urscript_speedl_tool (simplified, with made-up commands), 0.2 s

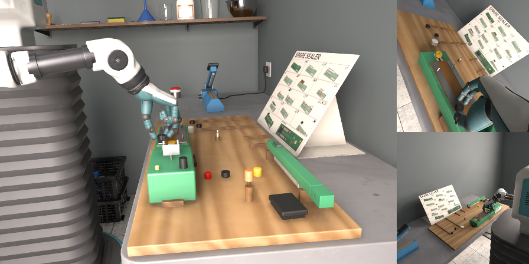R -105 220 795, 0 100 -1, 83 0 56, 23, tips 15 27 124, 24 66 125, 6 66 125, -10 40 65, -22 39 59. Base. Camera 315, -1 27 96, 100 5 0

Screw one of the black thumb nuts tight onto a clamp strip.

speedl(in_tool([0.000, 0.002, 0.005, 0.04, 0.00, -1.49]), a=5)
rq_move(193)
set_thumb([0.000, 0.000, 0.000])
set_index([0.000, 0.000, 0.000])
set_middle([0.000, 0.000, 0.000])
set_ring([0.000, 0.005, 0.003])
set_little([0.000, 0.000, 0.000])
set_base([0.000, 0.000, 0.00])
